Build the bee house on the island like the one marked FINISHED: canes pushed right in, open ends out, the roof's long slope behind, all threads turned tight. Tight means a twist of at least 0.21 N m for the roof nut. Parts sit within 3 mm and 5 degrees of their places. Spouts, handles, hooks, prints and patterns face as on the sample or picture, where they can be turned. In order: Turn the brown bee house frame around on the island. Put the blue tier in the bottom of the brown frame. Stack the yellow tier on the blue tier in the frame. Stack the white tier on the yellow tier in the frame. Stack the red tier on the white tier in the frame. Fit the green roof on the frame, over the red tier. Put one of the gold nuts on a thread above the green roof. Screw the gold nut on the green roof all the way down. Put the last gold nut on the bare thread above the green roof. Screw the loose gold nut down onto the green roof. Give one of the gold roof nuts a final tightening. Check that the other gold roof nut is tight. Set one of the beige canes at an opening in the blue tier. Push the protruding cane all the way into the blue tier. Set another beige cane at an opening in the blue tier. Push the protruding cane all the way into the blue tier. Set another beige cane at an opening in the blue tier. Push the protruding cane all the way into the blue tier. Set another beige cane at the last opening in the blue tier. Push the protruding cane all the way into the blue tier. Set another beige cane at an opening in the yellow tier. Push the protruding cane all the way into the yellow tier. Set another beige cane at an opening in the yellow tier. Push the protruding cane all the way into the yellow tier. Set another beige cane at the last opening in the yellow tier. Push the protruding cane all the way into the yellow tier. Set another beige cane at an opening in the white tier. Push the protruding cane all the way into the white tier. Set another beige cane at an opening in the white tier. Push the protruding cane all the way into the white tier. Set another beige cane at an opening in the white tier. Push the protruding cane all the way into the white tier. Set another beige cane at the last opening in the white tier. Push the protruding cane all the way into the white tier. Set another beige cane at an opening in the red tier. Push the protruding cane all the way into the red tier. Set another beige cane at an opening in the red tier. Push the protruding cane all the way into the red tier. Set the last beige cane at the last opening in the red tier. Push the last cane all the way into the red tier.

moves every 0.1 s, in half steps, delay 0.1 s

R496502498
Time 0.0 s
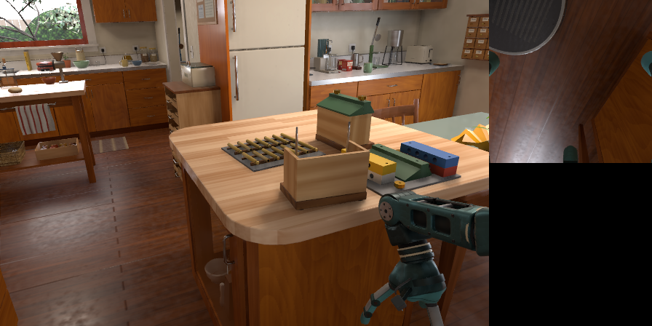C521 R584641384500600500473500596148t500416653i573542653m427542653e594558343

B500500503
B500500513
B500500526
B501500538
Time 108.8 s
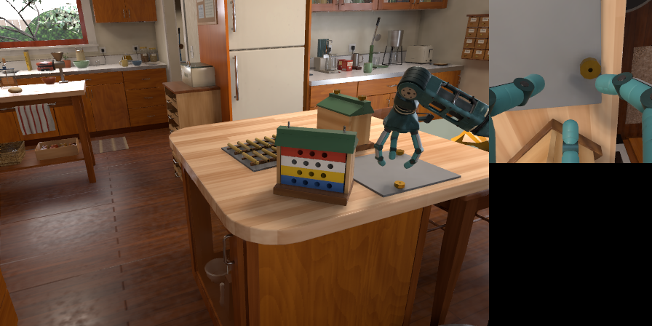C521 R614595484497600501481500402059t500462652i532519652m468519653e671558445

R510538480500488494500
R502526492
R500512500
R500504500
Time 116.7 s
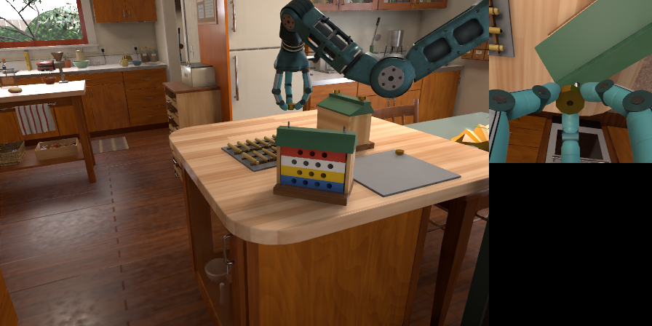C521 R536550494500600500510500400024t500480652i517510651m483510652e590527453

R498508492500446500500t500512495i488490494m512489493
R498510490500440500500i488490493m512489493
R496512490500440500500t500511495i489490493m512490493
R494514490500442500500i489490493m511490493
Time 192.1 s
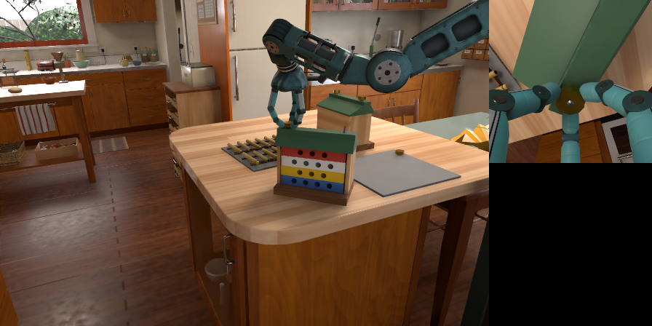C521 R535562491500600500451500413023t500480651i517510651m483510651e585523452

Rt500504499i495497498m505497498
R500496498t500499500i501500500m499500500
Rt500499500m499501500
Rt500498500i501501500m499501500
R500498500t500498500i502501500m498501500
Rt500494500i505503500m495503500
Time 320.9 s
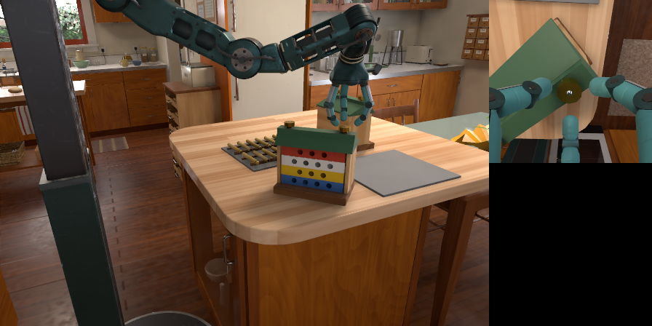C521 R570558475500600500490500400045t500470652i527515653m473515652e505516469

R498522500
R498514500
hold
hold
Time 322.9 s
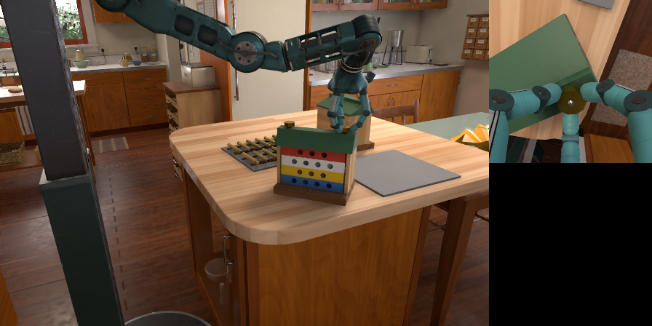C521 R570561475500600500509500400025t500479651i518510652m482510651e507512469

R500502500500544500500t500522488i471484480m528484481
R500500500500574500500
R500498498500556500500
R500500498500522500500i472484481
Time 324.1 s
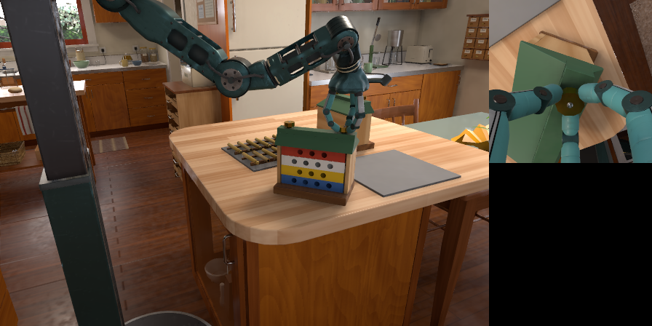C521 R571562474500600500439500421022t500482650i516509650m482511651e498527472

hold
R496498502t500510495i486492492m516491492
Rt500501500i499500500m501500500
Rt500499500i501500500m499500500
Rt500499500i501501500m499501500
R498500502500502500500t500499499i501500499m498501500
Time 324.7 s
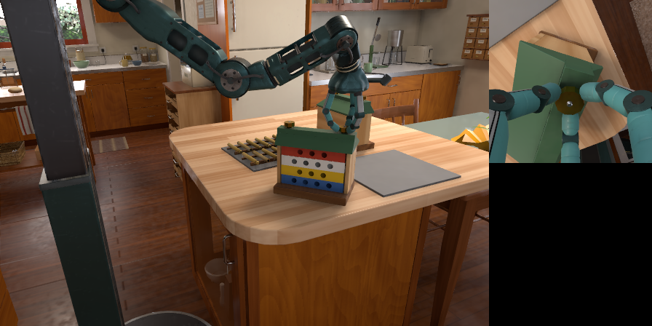C521 R570561474500600500438500421027t500479651i518511651m481511652e498527472

Rt500498499i501500499m498501500
Rt500493500i506503500m495503500
Rt500492502i507504501m495503501
Ri507504501
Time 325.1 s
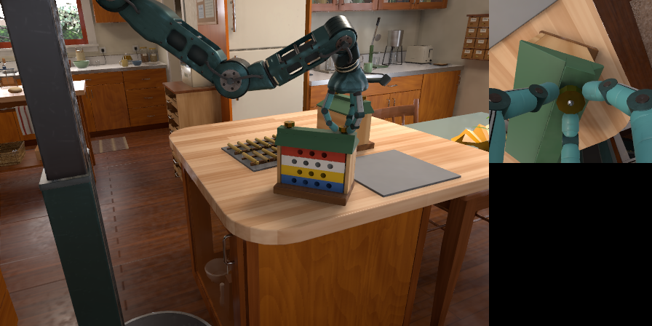C521 R570561475500600500438500422034t500475651i522512651m478513651e498527472

R500498500i503502501
R500496500
R500492500
R500488500
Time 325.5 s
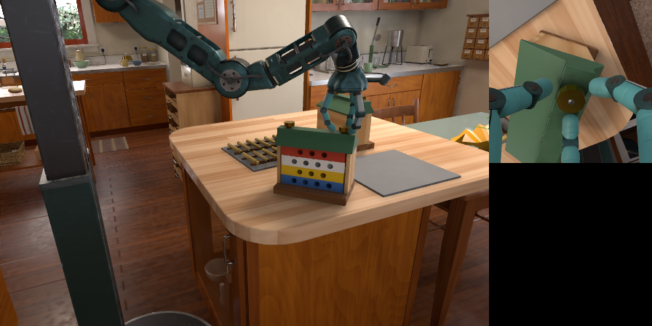C521 R570561475500600500438500422043t500471652i526515652m475515652e498527472

R500486500
R500488500
R500494500
R500496500
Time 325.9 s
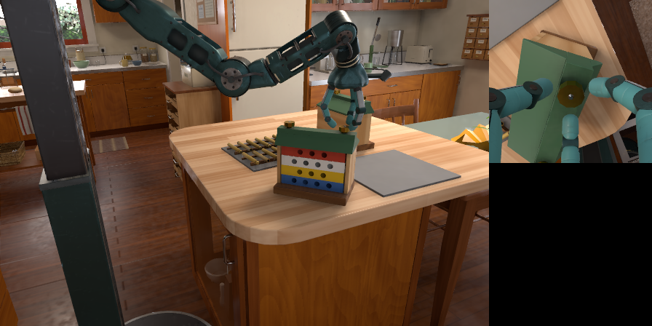C521 R570558475500600500438500422043t500471652i526515652m475515652e499526472

R500494500
R500490500
R500484500
R500474502500496500500
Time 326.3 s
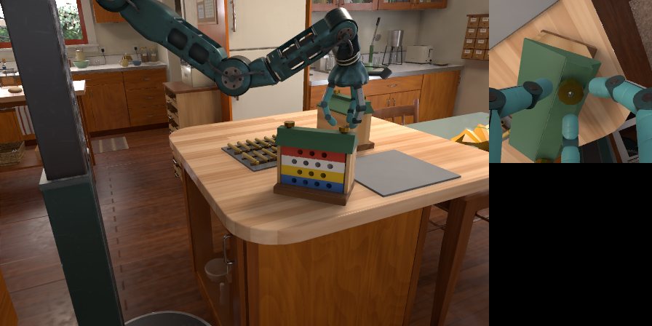C521 R570557475500600500438500422043t500471652i526515652m475515652e500525471

R500470510500490498500
R504474520500478496500
R506488530500462494500
R508506542500446492500
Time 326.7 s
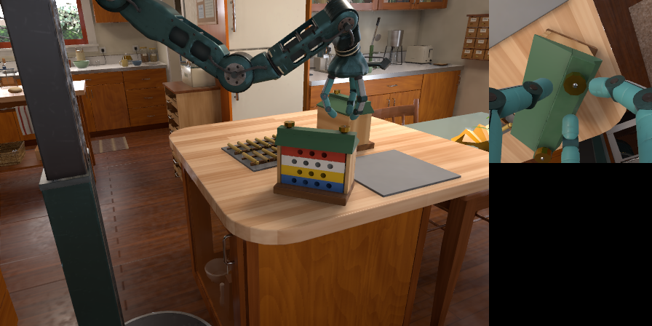C521 R571551477502600500448501415043t500471652i526515652m475515652e502522472

R509518552500436490500
R509526552498432488500
R511530550498430488500
R511532548496430488500
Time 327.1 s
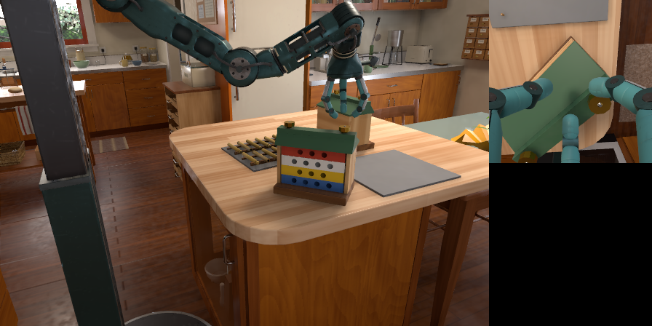C521 R573556488510600502494502400043t500471652i526515652m475515652e504519477

R512534546494430486500
R510534544492432484500
R510534544492432484500
R508534542490432482500
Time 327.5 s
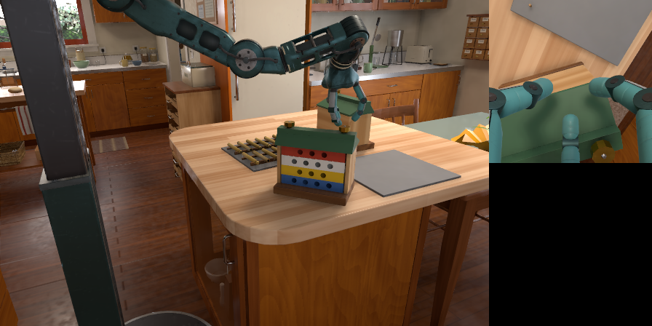C521 R575563498519598504544496410043t500471652i526515652m475515652e507515482

R506532542488432482500
R502532542486432482500
R500530540486432484500
R496532540484432484500
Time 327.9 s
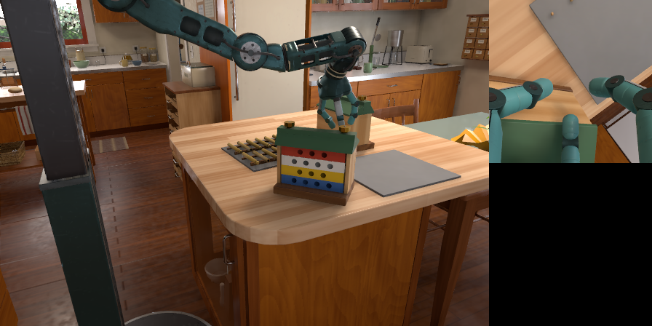C521 R576570507528596508581480444043t500471652i526515652m475515652e508512490

R492532542480432486500
R484532542478432488500
R480530542478434490500
R474530542478434494500
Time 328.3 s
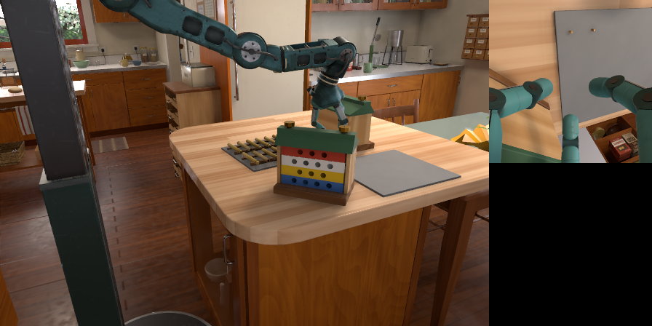C521 R574577516533594510594467495043t500471652i526515652m475515652e506514499

R472528542476432498500
R466528542476432500500
R462526542478434502500
R458524540478434504500
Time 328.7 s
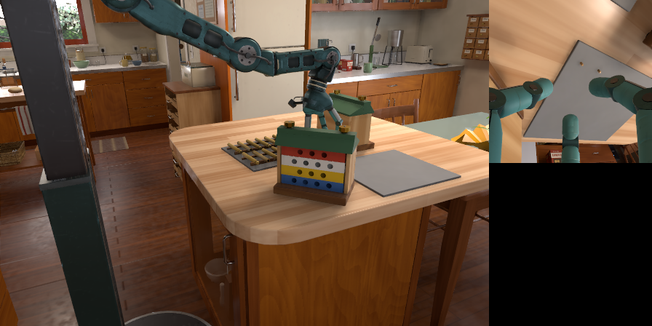C521 R567584525530595510583469547043t500471652i526515652m475515652e501518508

R456522538480432506500
R452520535482432506500
R450516533484432508500
R448514531488430510500
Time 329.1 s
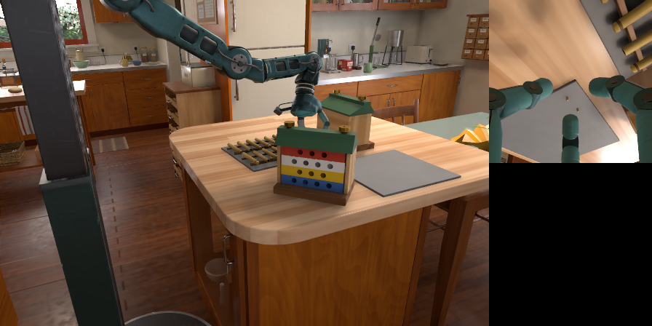C521 R557588533521597509549481585043t500471652i526515652m475515652e493525515

R448512529490430510500
R446512527492430510500
R444510525496430508500
R442508525500430508500
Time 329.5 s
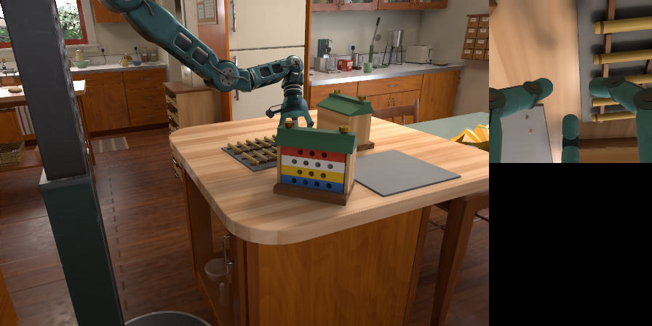C521 R545591540509599510500490599043t500471652i526515652m475515652e483535516

R438506523502428508500
R438506521502428506500
R436508519504430504500
R434510519508432502500
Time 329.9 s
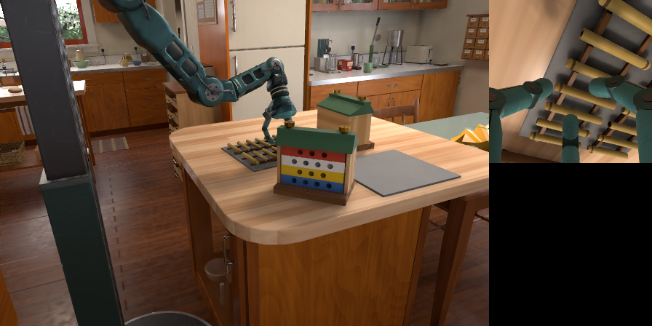C521 R531592545498599513450488586043t500471652i526515652m475515652e470545513

R438516517510438500500
R452526513508450500500
R468532510506466500500
R484528504504484500500
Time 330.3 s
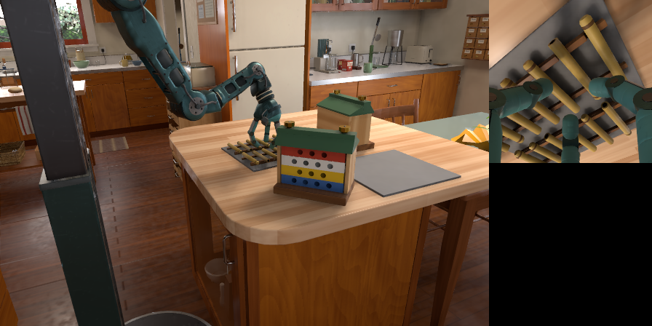C521 R519597548491598516419484557043t500471652i526515652m475515652e460551507

R494518502
R500508500500500500500
hold
hold
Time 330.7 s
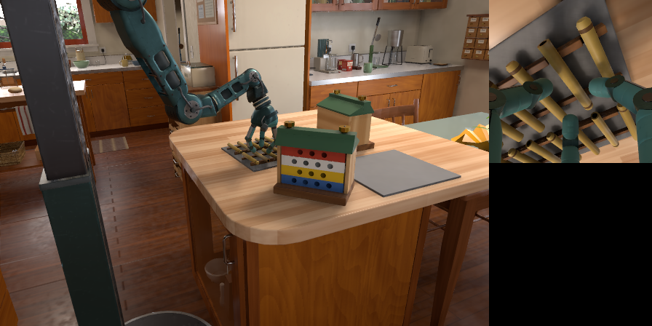C521 R518600549491598517417483553043t500471652i526515652m475515652e459552506

hold
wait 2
R502500500
hold
hold
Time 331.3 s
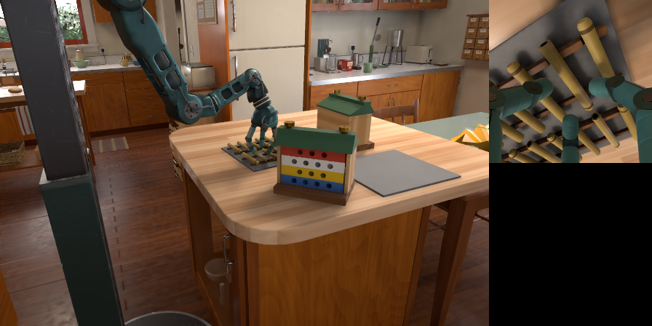C521 R518600548491598517417483553043t500471652i526515652m475515652e459552506

R500516500500500498500t500502500i499499500m501499500
R500532500t500505500i496498500m504498500
R500532500
R500522500t500505500i496498500m504498500
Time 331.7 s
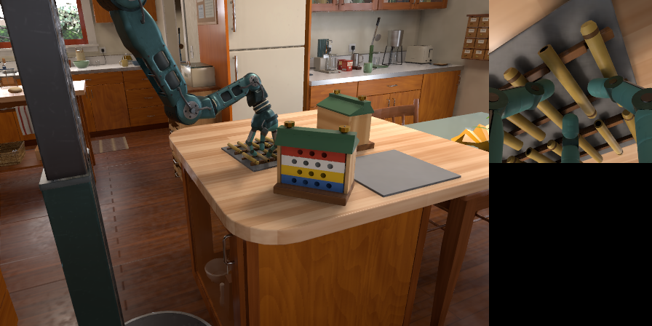C521 R518605549492598517417484553036t500474652i524514652m477513652e458552506

R500512500i496498500m503498500
Rt500506498i493496497m508496497
Rt500501500i499499500m501499500
Rt500499500i500500501
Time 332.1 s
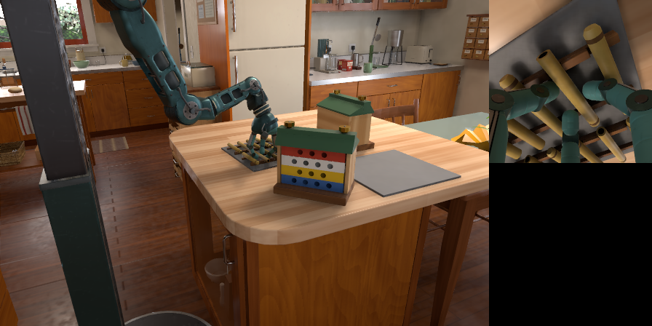C521 R518606549492598517417484553025t500480651i518511651m483510651e458552506

Rt500500501i501500501m500500501
R502498500t500507501i495497501m506497501
R504498500t500506500i495497500m504498500
Rt500504499i494496498m505497498
Rt500508496i487493494m511493494
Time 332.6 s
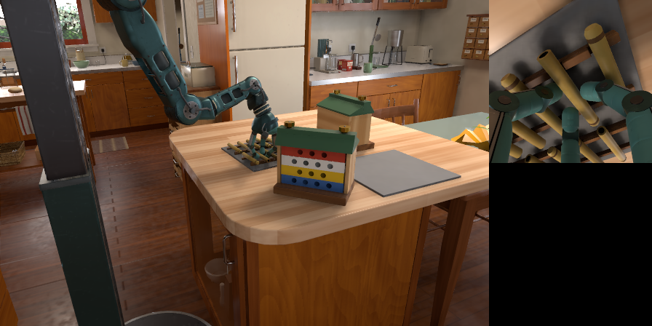C521 R519606549492598517417484553019t500483653i517510653m485509653e459552506

Rt500512494i482490490m516491491
Rm514492493
Ri482489490m510494495
Ri483490491m510494494
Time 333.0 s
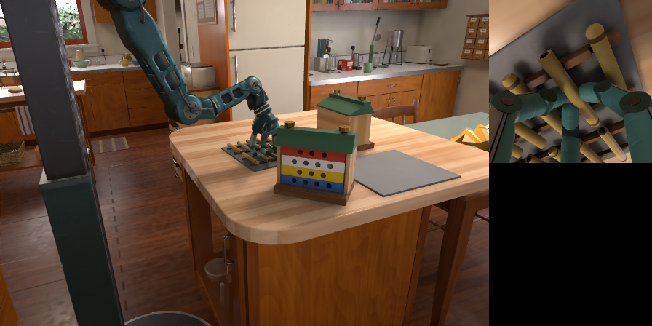C521 R519606549492598517417484553011t500488650i516509652m491505650e459552506

hold
hold
hold
hold
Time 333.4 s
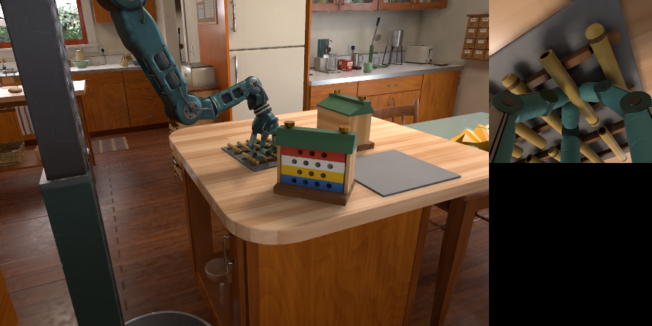C521 R519606549492598517417484553011t500489650i516509652m491505650e459552506

hold
R500498500
R500494500
R500488500
R500484500
R500484500
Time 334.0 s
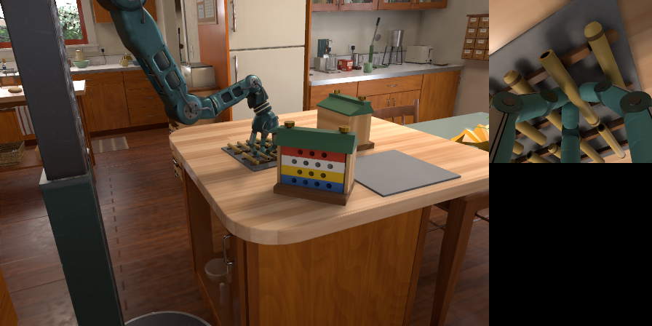C521 R519604549492598517417484553011t500489650i516509652m491505650e459552506

R500482498
R498468492502502500500
R496458478502506498500
R490466454500514498500
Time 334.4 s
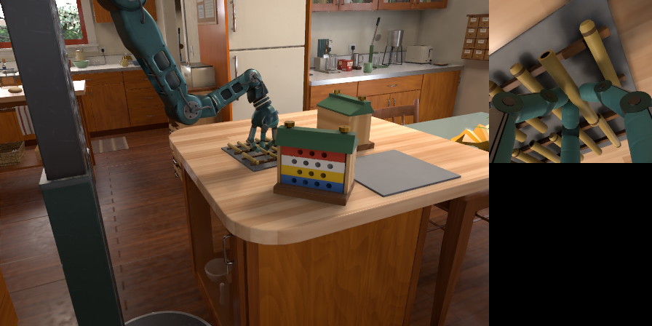C521 R518597546493598518418484555011t500489650i516509653m491505650e458553505

R487480430500520496500
R483490404500526496500
R479498386502532494500
R477504380502534494500
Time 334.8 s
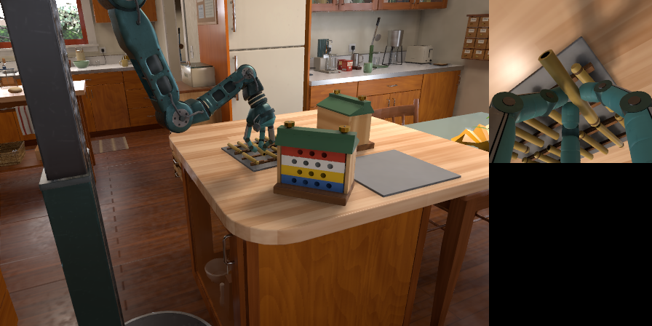C521 R515595527500598520429486569011t500489650i516509653m491505650e450557495

R477510380502534494500
R479512380502534494500
R483514380504534496500
R493516380504534498500
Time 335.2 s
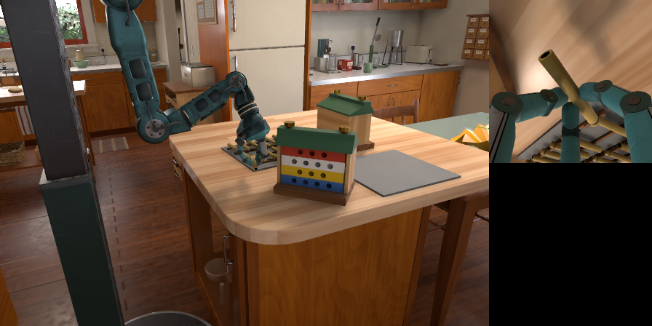C521 R511597501509597522449486585011t500489650i516509653m491505650e437560485

R505516382504534500500
R525514392502534504500
R549512403500532506500
R571510417500530510500
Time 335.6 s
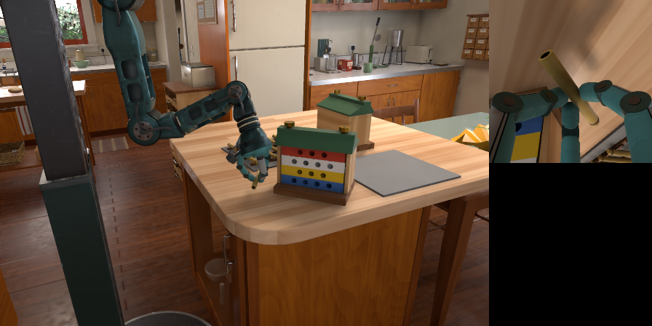C521 R516600477513597522472483594011t500489650i516509653m491505650e440559483

R583508431498528512500
R574506457496522510500
R556504481496516506500
R534502500
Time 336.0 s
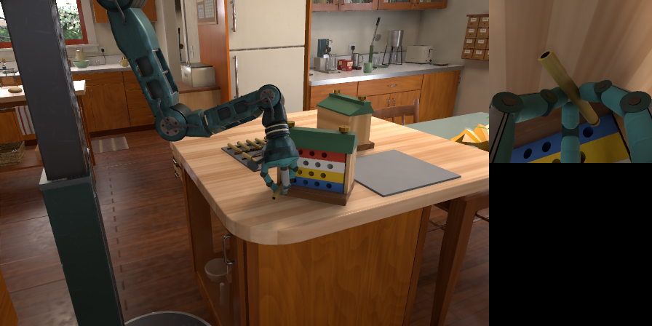C521 R531602466509598519490482598011t500489650i516509653m491505650e459555480

R516500510
R504500508500500500500
hold
R502500500
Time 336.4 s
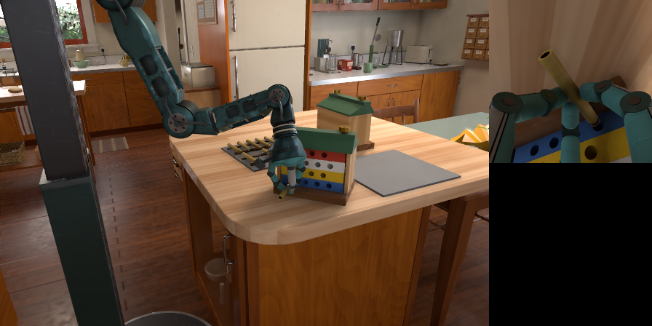C521 R533602468509598519491482598011t500489650i516509653m491505650e462554480

hold
R502500502
R504500512
R508498522498500500500
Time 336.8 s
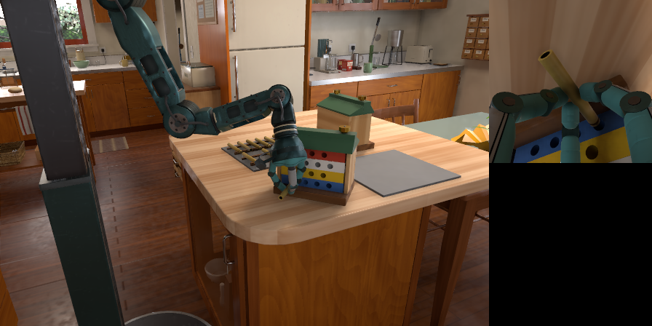C521 R534602468509598519491482598011t500489650i516509653m491505650e462554481

R510500524
R510500520
R508500512
hold
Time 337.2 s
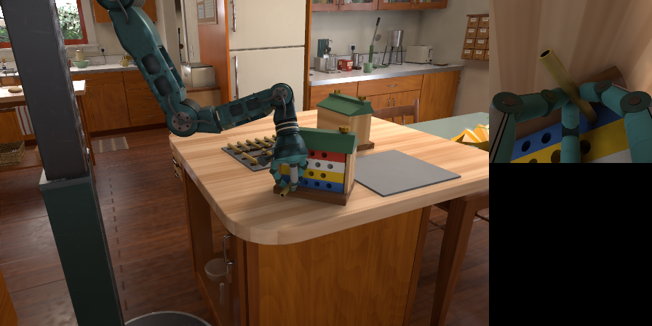C521 R535602472508598518491483598010t500489650i517510653m492505650e464554482

hold
hold
Rt500504498i484491492m507496495
Rt500496500i492496496m499501499
Rt500488502i502501499m489506502
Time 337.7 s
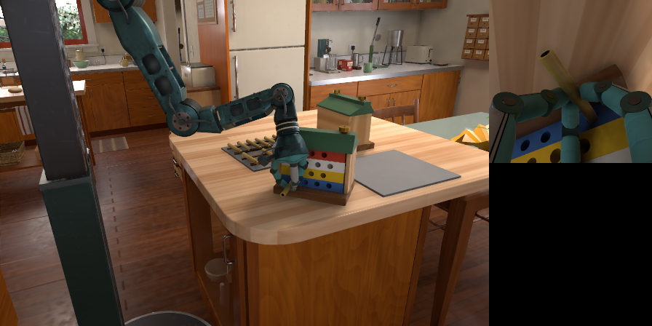C521 R535602472509598518491483598010t500489650i517510653m492505649e464554482

Rt500485503i505503500m486508503
R502498502t500486503i506504500m484509503
Rt500493501m485509503
Rt500498500i502501500m487508502
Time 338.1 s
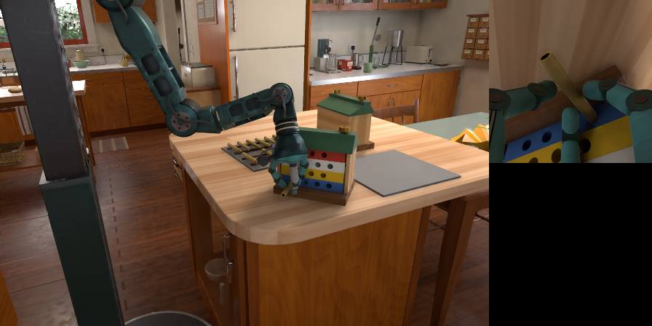C521 R535602472509598518491483598033t500473652i522513652m482510651e463554482

R506500506t500501500m488507502
Rm488507502
R506498502
R498502486506500498500
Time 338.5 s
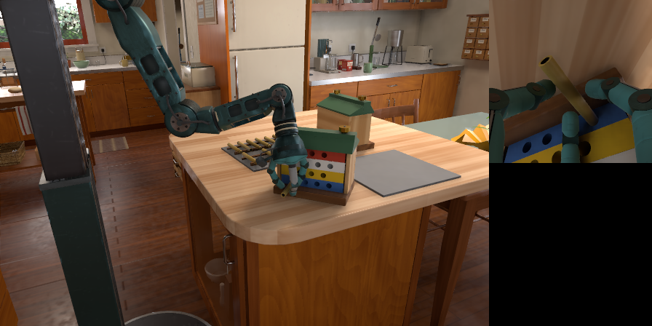C521 R534602471509598519491482598036t500474652i523513652m477513652e463554482

R482510458520500490500m491505501
R463518432530500486500m500500501
R453518417534502484500m506496499
R455514424530502484500m508495499
